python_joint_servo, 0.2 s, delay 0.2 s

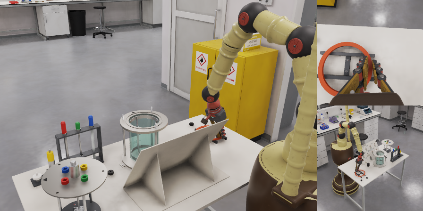R joints 3 23 42 93 -52 30 129, 542 -132 35, 2 -39 -92, -100 -9 2, 11. Torso joints 248. Base. Camera -375 920 810, 74 -53 -41, -58 -82 1
arm.servo_j([0.048, 0.405, 0.735, 1.615, -0.899, 0.523, 2.252])
arm.gripper.move(0.011)
torso.move(0.248)
base.move(0.000, 0.000, 0.000)

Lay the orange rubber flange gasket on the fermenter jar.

arm.servo_j([0.030, 0.266, 0.614, 1.734, -0.719, 0.593, 1.993])
arm.gripper.move(0.000)
